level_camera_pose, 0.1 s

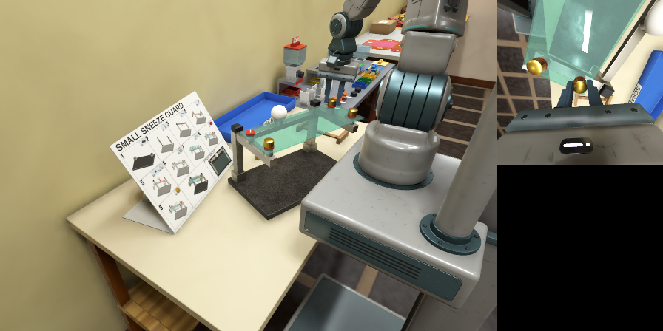R 262 382 933, -3 100 3, -91 -4 41, 25. Base. Camera 630, -1 56 83, 100 2 0
R566596483497600503409496541025 B500500500

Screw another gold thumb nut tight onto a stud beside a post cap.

R566596483497600503414496551000
